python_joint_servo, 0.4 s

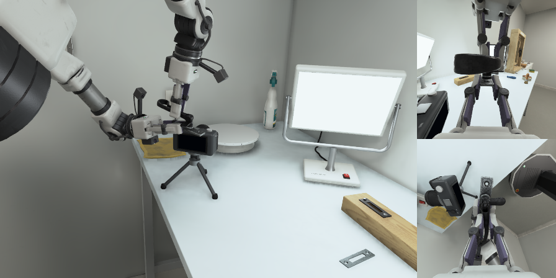R joints 134 -8 89 25 -45 75, 611 -144 268, 2 21 -98, -100 -5 -3, 10. L joints 90 -18 53 106 -91 -144, 617 -148 225, -9 -98 18, -100 9 1, 23. Torso joints 815. Camera -97 -555 495, 85 39 -35, 43 -90 3
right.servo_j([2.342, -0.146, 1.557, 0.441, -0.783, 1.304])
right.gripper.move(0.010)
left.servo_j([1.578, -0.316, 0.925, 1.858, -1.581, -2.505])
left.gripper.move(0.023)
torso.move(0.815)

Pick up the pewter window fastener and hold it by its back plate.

right.servo_j([2.337, -0.143, 1.558, 0.496, -0.777, 1.314])
right.gripper.move(0.057)
left.servo_j([1.592, -0.316, 0.944, 1.854, -1.576, -2.505])
left.gripper.move(0.000)
